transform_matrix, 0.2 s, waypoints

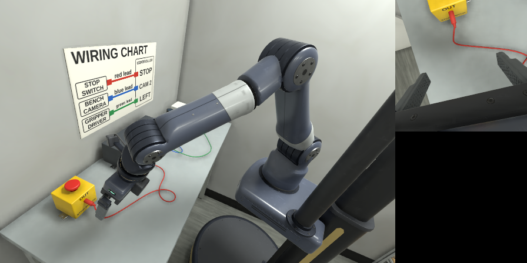R 356 525 151, 33 11 -94, 32 -95 0, 110. Base. Camera 62 679 576, 46 -72 -53, -76 -62 18
matrix: 0.888 0.325 0.326 0.356 0.306 -0.946 0.109 0.525 0.344 0.003 -0.939 0.151; gripper: 0.110
base: 0.000 0.000 0.000

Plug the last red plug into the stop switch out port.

done
